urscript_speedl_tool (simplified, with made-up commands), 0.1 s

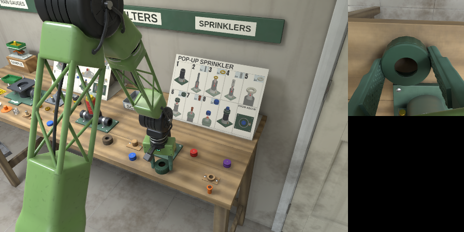R -92 787 722, 0 100 0, -98 0 19, 58. Base. Camera 799, -4 60 80, 100 6 0

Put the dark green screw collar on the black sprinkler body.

speedl(in_tool([-0.006, -0.006, -0.156, 0.00, 0.00, -0.18]), a=5)
rq_move(133)
set_base([0.000, 0.000, 0.00])
